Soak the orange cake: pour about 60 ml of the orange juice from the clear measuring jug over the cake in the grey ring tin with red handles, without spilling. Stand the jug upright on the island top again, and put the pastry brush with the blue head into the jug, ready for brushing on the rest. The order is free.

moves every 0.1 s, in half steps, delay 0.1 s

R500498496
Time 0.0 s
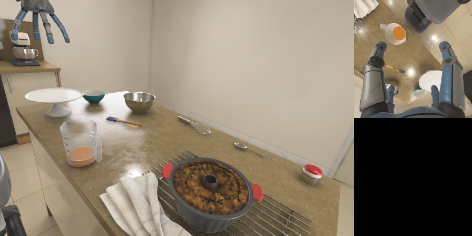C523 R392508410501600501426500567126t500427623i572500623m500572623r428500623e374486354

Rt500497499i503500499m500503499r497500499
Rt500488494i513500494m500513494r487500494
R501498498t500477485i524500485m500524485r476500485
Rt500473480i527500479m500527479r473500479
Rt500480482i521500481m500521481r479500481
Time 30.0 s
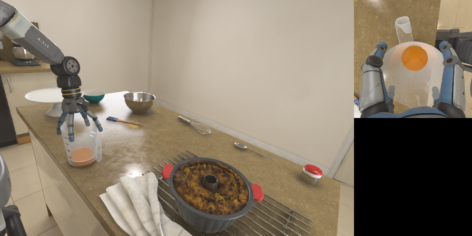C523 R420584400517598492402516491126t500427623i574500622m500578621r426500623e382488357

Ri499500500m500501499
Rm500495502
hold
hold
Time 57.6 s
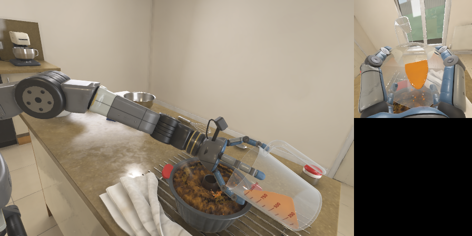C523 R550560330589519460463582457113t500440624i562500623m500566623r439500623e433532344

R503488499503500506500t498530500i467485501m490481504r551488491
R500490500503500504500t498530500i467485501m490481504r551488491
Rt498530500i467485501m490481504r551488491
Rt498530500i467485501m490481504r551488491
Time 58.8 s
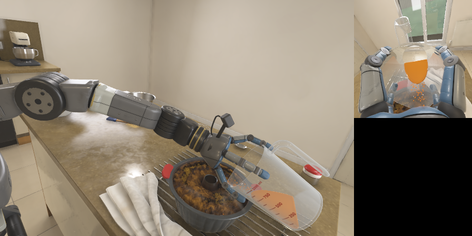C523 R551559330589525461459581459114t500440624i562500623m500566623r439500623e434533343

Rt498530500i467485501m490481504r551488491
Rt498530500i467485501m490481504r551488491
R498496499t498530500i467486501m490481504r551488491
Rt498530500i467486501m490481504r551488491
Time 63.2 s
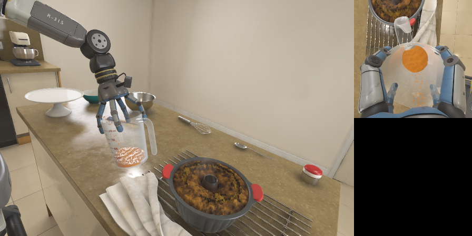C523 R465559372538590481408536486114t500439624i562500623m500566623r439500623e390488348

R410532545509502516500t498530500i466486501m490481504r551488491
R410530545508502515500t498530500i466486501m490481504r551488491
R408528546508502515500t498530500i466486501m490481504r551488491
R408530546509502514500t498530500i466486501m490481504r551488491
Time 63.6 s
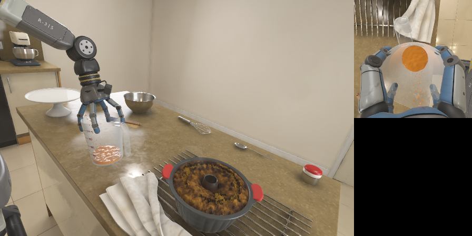C523 R446567383527595486404526489114t500439624i562500623m500566623r439500623e384486349

R410530545507504513500t498530500i466486501m490481504r551488491
R415530545505504512500t498530500i466486501m490481504r551488491
R428530541504502509500t498530500i466486501m490481504r551488491
R442532537503502506500t498530500i466486501m490481504r551488491
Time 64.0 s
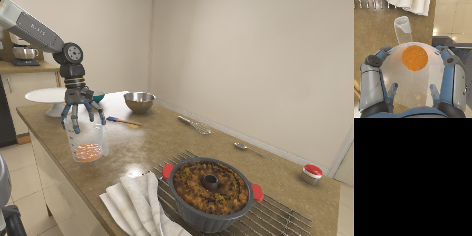C523 R427573393519598490402518491114t500439624i562500623m500566623r439500623e380486350

R460534529t498530500i466486501m490481504r551488491
R475532521503502504500t498530500i466486501m490481504r551488491
R489528512t498530500i466486501m490481504r551488491
R497522505t498530500i466486501m490481504r551488491
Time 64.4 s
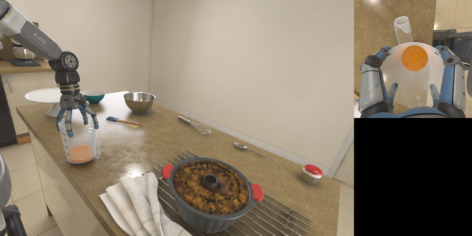C523 R419581399516598491402516493114t500439624i562500623m500566623r439500623e380487355

R502514501t498530500i466486501m490481504r551488491
R501508498t498530500i466486501m490481504r551488491
R501502498t498530500i466486501m490481504r551488491
Rt498530500i466486501m490481504r552488491
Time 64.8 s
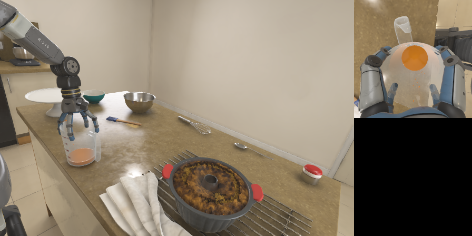C523 R419584400516598491401516493114t500440624i562500623m500566623r439500623e382488358

Rt498530500i466486501m490481504r551488491
Rt498530500i466486501m490481504r551488491
Rt498530500i466486501m490481504r551488491
Rt498530500i466486501m490481504r552488491
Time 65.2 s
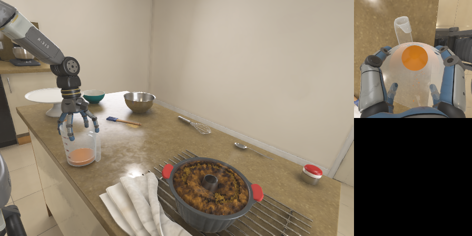C523 R420584400516598491401515493114t500439624i562500623m500566623r439500623e382488358

Rt498530500i466486501m490481504r552488491
Rt498530500i466486501m490481504r551488491
Rt498530500i466486501m490481504r551488491
Rt498530500i466486501m490481504r551488491
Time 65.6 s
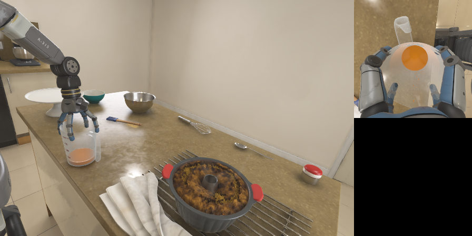C523 R420584400516598491401515493114t500439624i562500623m500566623r439500623e382488358

Rt498530500i466486501m490481504r551488491
R501496498t498530500i466486501m490481504r551488491
Rt498530500i466486501m490481504r551488491
Rt498530500i466486501m490481504r551488491
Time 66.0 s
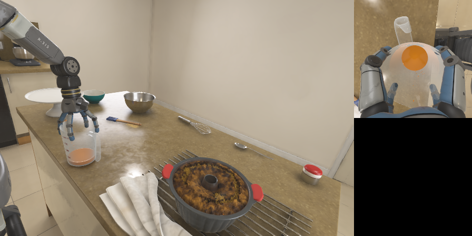C523 R420584400516598491401515493114t500439624i562500623m500566623r439500623e382488358

Rt498530500i466486501m490481504r551488491
R499498497t499524501i471490502m494484504r544492495
Rt499509502i490497503m497494502r516497502
Rt500499500i501500500m500501500r499500500
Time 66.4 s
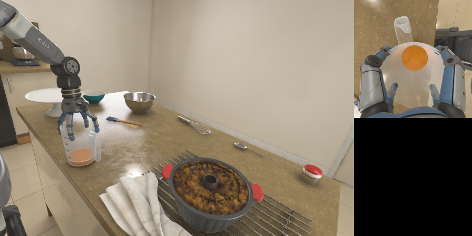C523 R420584400516598491401515493114t500439624i562500623m500567623r439500623e382488358

Rt500498500i502500500m500503500r497500500
Rt500497500i503500500m500504500r496500500
Rt500491499i511500499m500510497r487500498
Rt500490498i512500498m500509497r488500498
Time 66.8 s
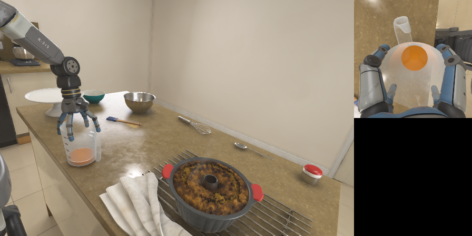C523 R420584400516598491401515493126t500433623i567500623m500572622r434500623e382488358

Rt500491498m500508497r492500499
Rt500497499i501500499m500500501
Ri498500500m500496502r501500500
hold
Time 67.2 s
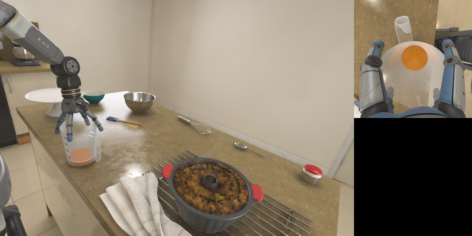C523 R420584400516598491401516493126t500424621i576500621m500580620r424500622e382488358

hold
Rm500498501
hold
hold
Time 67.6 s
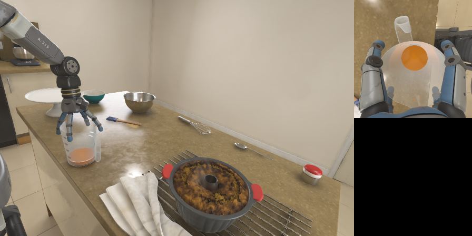C523 R419584400516598491401516493126t500425621i575500621m500576622r425500622e382488358

Rm500498500
hold
R501494498
R499488497
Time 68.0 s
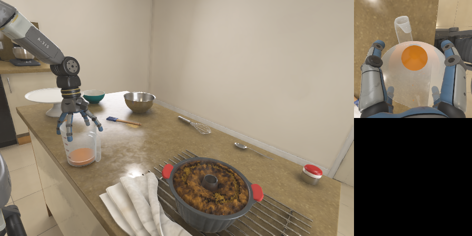C523 R419584400516598491401516493126t500425621i575500621m500574622r425500622e382488358

R497472494m500501500
R496456491
R494446490m500501500
R491446486
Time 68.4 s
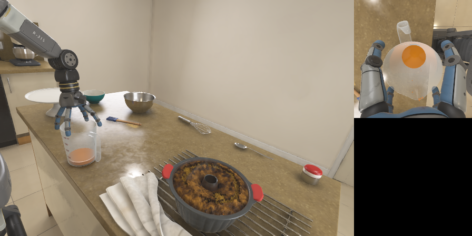C523 R419579399516598491401516493126t500425621i575500621m500575622r425500621e380487355

R492456489
R494470490
R497484494
hold
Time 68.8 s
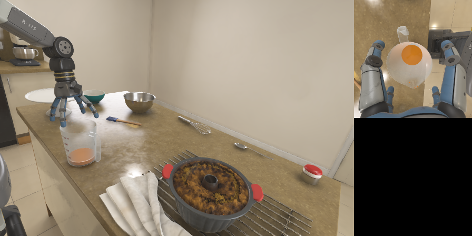C523 R417569397516598491401516493126t500425621i575500621m500575622r425500621e377485349

hold
hold
hold
hold
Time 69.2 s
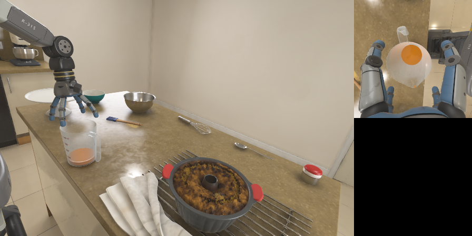C523 R417569397516598491401516493126t500425621i575500621m500575622r425500621e376485349

R504500497
hold
hold
hold
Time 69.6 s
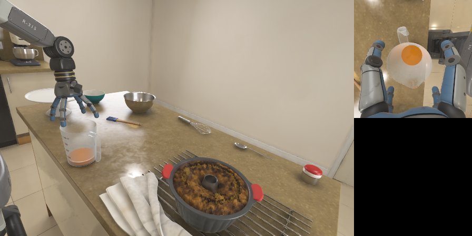C523 R418570397516598491401515493126t500425621i575500621m500575622r425500621e377485349

hold
hold
hold
hold
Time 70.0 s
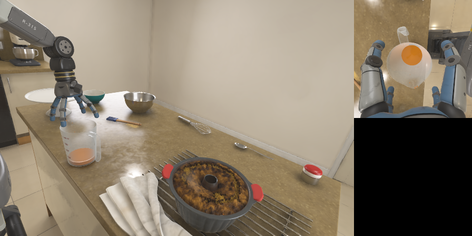C523 R418570397516598491401516493126t500425621i575500621m500575622r425500621e377485349

hold
hold
hold
hold
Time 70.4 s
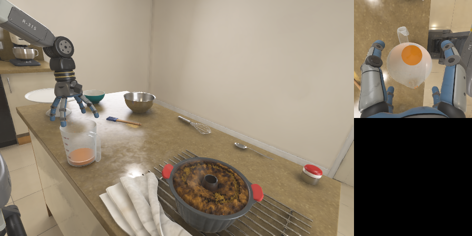C523 R418570397516598491401516493126t500425621i575500621m500575622r425500621e377485349

hold
hold
hold
hold
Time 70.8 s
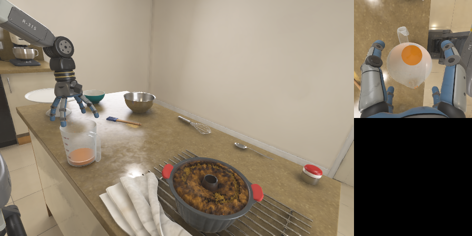C523 R418570397516598491401516493126t500425621i575500621m500575622r425500621e377485349

hold
hold
hold
hold
